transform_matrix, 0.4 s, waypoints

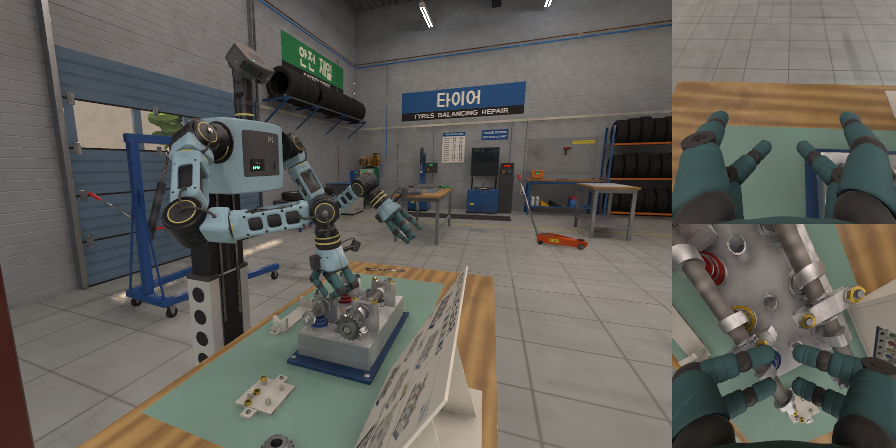R 483 -236 146, 7 11 -99, 87 -49 1, 15, tips 19 -16 109, 19 15 109, -19 15 109, -19 -15 109. L 593 113 245, 70 3 -71, 2 -100 -2, 112, tips 19 66 131, 19 -66 131, -19 -22 132, -19 23 131. Base. Camera 806 -949 463, -40 90 -17, 91 41 -1
right matrix: 0.488 0.870 0.072 0.483 0.863 -0.493 0.110 -0.236 0.131 0.008 -0.991 0.146; gripper: 0.015; thumb: 0.019 -0.016 0.109; index: 0.019 0.015 0.109; middle: -0.019 0.015 0.109; ring: -0.019 -0.015 0.109
left matrix: 0.710 0.024 0.704 0.593 0.003 -1.000 0.031 0.113 0.704 -0.020 -0.710 0.245; gripper: 0.112; thumb: 0.019 0.066 0.131; index: 0.019 -0.066 0.131; middle: -0.019 -0.022 0.132; ring: -0.019 0.023 0.131
base: 0.000 0.000 0.000

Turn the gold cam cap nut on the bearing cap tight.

right matrix: -0.555 0.831 0.015 0.493 0.831 0.556 -0.015 -0.234 -0.021 0.004 -1.000 0.145; thumb: 0.019 -0.015 0.109; middle: -0.019 0.016 0.109
left matrix: 0.709 0.024 0.705 0.593 0.004 -1.000 0.030 0.114 0.705 -0.019 -0.709 0.245; thumb: 0.019 0.066 0.130
